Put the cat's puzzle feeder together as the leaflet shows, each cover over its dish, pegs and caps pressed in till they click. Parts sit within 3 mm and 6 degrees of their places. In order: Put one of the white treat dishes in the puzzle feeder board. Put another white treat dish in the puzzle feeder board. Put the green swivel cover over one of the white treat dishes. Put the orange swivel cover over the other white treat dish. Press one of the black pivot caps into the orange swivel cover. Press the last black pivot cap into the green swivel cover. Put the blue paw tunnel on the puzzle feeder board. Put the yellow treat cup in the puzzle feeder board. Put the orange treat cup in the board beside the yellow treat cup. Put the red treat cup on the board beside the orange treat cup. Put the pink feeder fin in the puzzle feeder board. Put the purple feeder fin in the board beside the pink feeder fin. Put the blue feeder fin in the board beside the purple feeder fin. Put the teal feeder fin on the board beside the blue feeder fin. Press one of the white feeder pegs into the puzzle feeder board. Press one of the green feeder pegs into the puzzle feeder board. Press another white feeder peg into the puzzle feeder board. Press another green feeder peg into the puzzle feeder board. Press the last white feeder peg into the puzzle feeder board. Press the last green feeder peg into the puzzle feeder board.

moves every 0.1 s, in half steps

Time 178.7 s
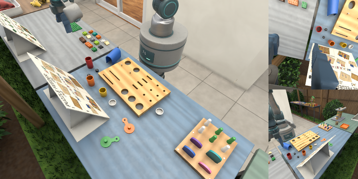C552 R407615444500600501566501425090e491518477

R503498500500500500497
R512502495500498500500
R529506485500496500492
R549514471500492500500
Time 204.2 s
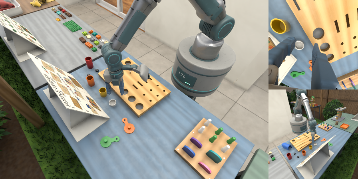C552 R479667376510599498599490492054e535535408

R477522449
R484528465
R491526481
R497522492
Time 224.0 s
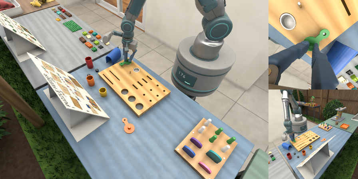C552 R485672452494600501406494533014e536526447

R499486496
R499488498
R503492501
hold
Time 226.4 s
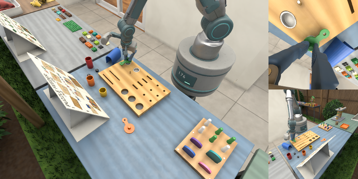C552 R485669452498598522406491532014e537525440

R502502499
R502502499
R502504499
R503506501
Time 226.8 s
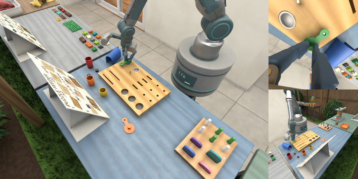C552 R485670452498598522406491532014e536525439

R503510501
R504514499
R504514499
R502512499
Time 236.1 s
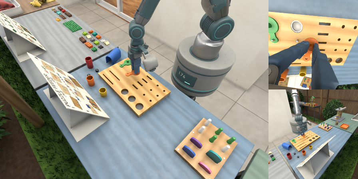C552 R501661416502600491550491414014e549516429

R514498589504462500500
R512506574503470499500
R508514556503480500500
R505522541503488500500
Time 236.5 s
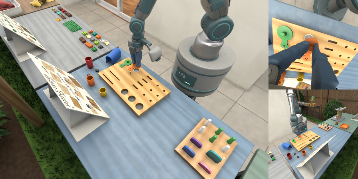C552 R503662429504600493565492425014e549516437

R504524522
R503522508500498500500
R503512500
R501506499
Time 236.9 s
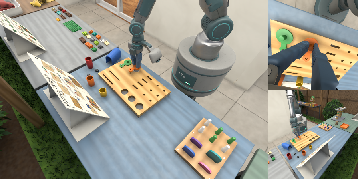C552 R503667432504600493567492426014e545519439

hold
hold
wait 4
R504496498
hold
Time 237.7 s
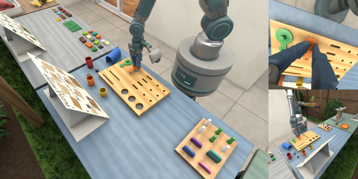C552 R504667432504600493567492426014e545519438

hold
hold
R497502500
R496506499
R497506500501500499500
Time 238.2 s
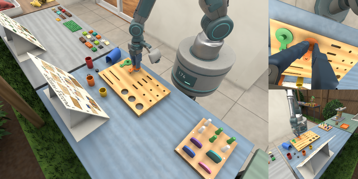C552 R503668432504600493567492426014e544519438

R503504500
R503504500
R503504500
R503504500
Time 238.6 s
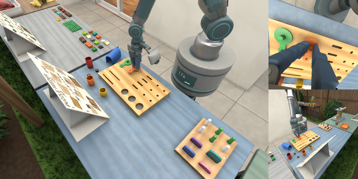C552 R503670432505600494567492426014e542520438

R503506500
R503510500
R501512501
R501514501
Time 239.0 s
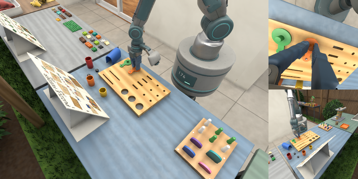C552 R503672432505600494567492426014e540522438

R501514501
R503508500
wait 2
R503504500500500500510
R503504500500500500509
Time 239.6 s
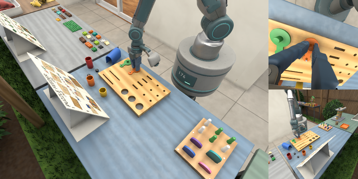C552 R503674432505600494567492426014e539523438

hold
hold
R503502500
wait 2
R504498498
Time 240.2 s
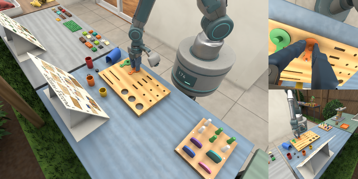C552 R503674432505600494567492427023e539523438

R504486498
R504464498
R493448499
R474446495500504500500
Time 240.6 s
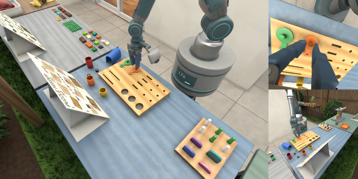C552 R502667432505600494567492426023e544519438

R446458491500510500504
R416472486499514499500
R394488482498520499507
R380498479497524500500
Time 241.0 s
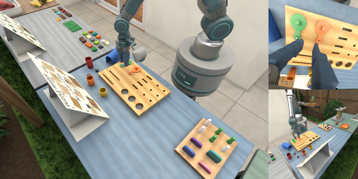C552 R485662429505600493559491420031e540522437

R376504479497528500500
R374506479497530501500
R374508480497530501500
R377510480496528503500
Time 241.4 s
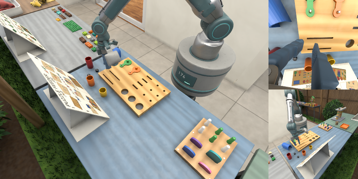C552 R455664424504599490538489408031e526536436

R386512480497526503500
R395514482497522503500
R408518485497518503500
R423520487497514503500
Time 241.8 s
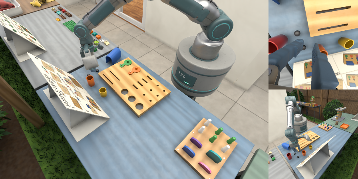C552 R433668421503599488523487404031e515553435

R441524490499510504500
R459528492500508502500
R477528495
R490524498
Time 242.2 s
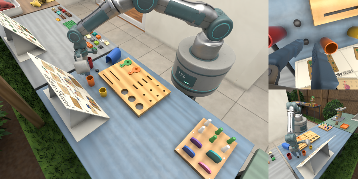C552 R425674420502599487519487403031e509566434

R498516500
R502508500
R502502500500500502500
hold
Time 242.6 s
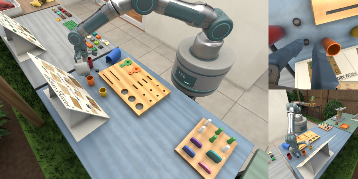C552 R424676420501599487519487403031e508568434

hold
hold
R502504509
R501512516
R501526515
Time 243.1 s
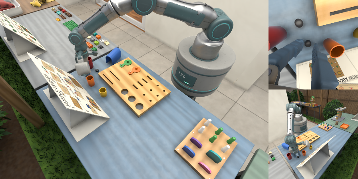C552 R424678422501599487519487403031e508569435

R501534506
R502526502
R502510502
R503500503
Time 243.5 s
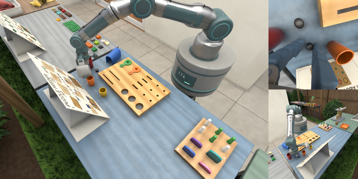C552 R424683422501599487519487403030e507573435

hold
R504498501500500500482
hold
hold
hold
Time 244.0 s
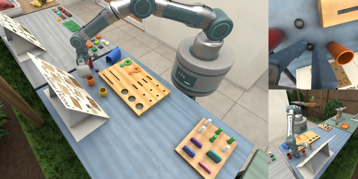C552 R424683422501599487519487403021e507573435

hold
hold
R506480501
R514460501
R538444502
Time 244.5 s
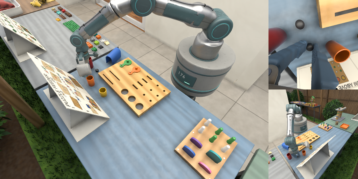C552 R425680423501599487519487403020e508569436

R567444502
R595448504
R616456504
R625464506
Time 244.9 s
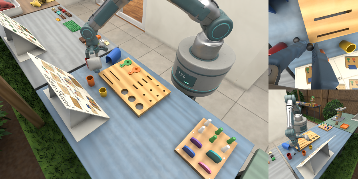C552 R443670423500599487519487403020e518547436

R628470505500502498500
R626472504
R622474500
R613476498
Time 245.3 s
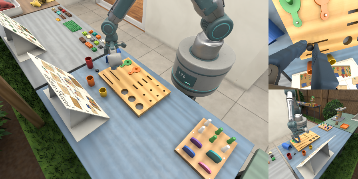C552 R469664424499599487518487403020e533529436

R603480496
R589488493
R575498491
R553514492
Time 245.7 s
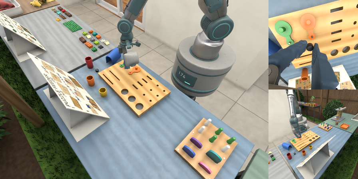C552 R488662423500599487518487403020e543520436

R531528496
R515530499
R506522499
R502512500
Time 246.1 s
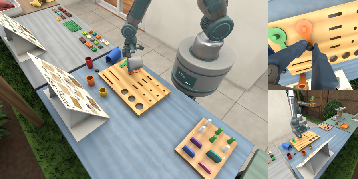C552 R492667422501599487518487403020e541522435

hold
R502500500
hold
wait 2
R500504500
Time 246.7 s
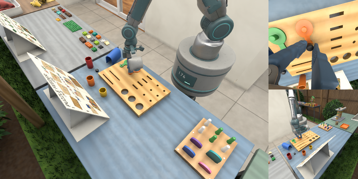C552 R492669422501599487518487403020e540523435

R500510500
R500510500
R502506500
R502504498
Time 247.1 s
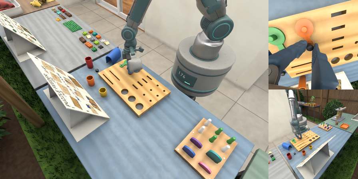C552 R492671422501599487518487403020e538524435

R502506498
R502508500
R502512500
R504514501
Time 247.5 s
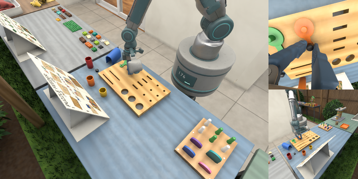C552 R492673422501599487518487403020e536526435

R504512501
hold
hold
R504502501
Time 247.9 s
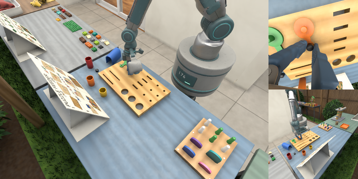C552 R492674422501599487518487403020e536526435

R504496501
R504494501
hold
hold
R504494501500500500510
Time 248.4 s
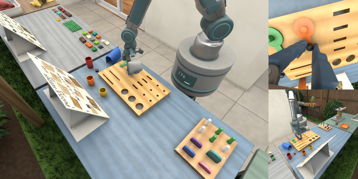C552 R492674422501599486518486403020e536526435

R504494501500500500508
hold
hold
hold
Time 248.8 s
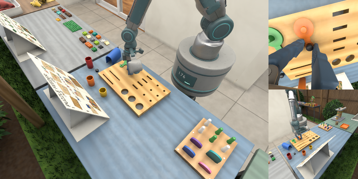C552 R492673422501599486518486403029e536526435

hold
R502496500
R502494498
R502484498
R502468498
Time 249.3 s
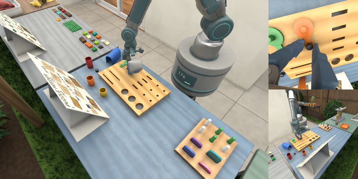C552 R492672422501599486518486403029e537525435

R496456501
R483454505
R455462509500504500500
R428474514500510500500
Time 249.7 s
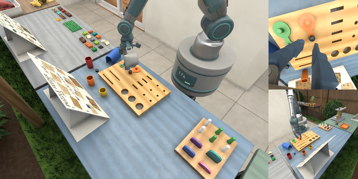C552 R485663423500599486516487402029e541522436

R405488518500512500503
R391498522500514500500
R385506524500516500500
R387510523500518502500
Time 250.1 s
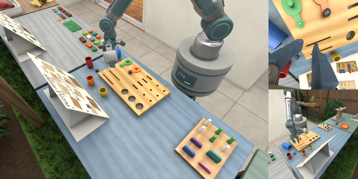C552 R461664428500599486505486401032e531531439

R396514521500516502500
R407516519500514502500
R420520516500510504500
R432522512500508504500
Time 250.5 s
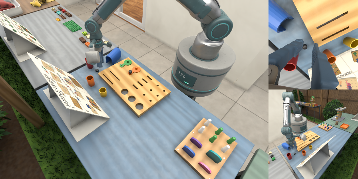C552 R442668432498599486496486401032e520544441

R448524509500506502500
R466528507500504502500
R480528505
R494522502
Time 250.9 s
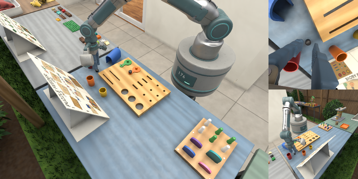C552 R435674434498599486493486401032e514554442

R500514500
R502508500
R502502500
hold
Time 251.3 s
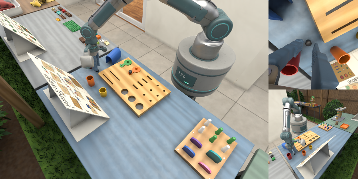C552 R434676434497599486493486401032e513556442

hold
hold
R504506500502502500500
R504518502
R504526502
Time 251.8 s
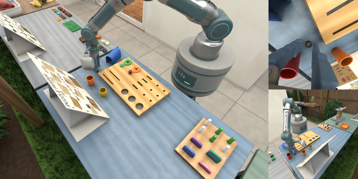C552 R435679434498599487493487401032e513557442

R502528504
R502520502
R502510502
hold
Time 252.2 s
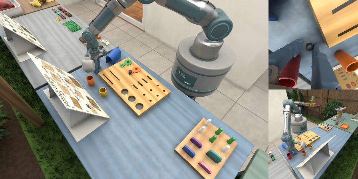C552 R435683434497599487493487401031e511560442

hold
R504498500500500500481
hold
hold
hold
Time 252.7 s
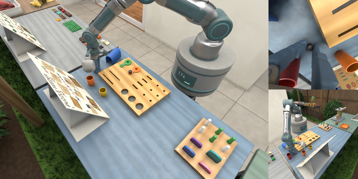C552 R435683434498599487493487401021e511560442

hold
hold
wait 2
R502478500500498500500
R506460502500494500500
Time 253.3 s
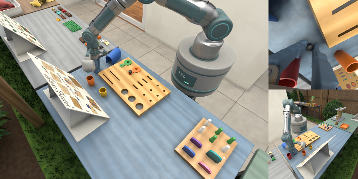C552 R435682434498599487493487401020e512559442

R518444503500482502500
R532440507500470502500
R556448510500458500500
R579462513500448498500
